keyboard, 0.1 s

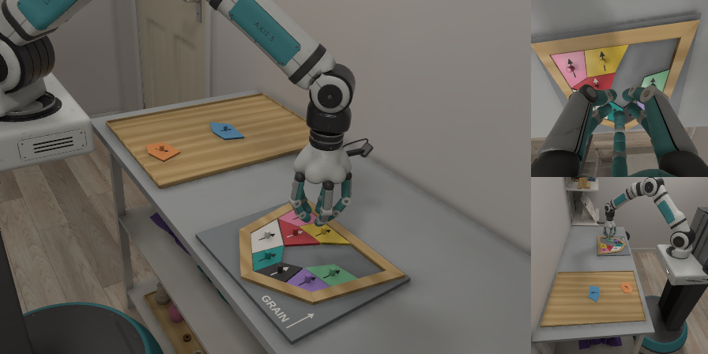R 130 534 776, 0 100 0, -44 0 -90, 25, tips 0 -21 147, 20 -6 147, 12 17 147, -12 17 146, -20 -6 147. Base. Camera 641, 3 51 86, 100 -6 0

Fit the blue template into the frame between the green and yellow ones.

> a10 w22
